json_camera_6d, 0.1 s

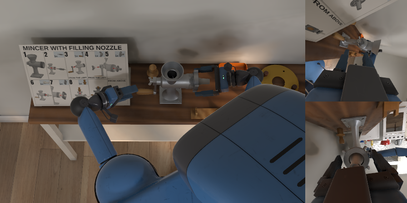R 186 -80 1444, -96 9 27, 0 95 -32, 94. L -84 -38 1384, 78 -25 57, 44 -43 -79, 45. Base. Camera 1424, 1 -40 -92
{"right": {"position": [0.186, -0.080, 1.444], "rotation": [0.282, 0.307, 0.909, -0.003, 0.948, -0.319], "gripper": 0.094}, "left": {"position": [-0.084, -0.038, 1.384], "rotation": [-0.447, -0.865, 0.226, 0.437, -0.432, -0.789], "gripper": 0.045}, "base": [0.000, 0.000, 0.000]}

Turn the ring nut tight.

{"right": {"position": [0.185, -0.064, 1.462], "rotation": [0.266, 0.308, 0.913, -0.007, 0.948, -0.318], "gripper": 0.094}, "left": {"position": [-0.084, -0.038, 1.383], "rotation": [-0.447, -0.866, 0.226, 0.436, -0.432, -0.789], "gripper": 0.045}, "base": [0.000, 0.000, 0.000]}
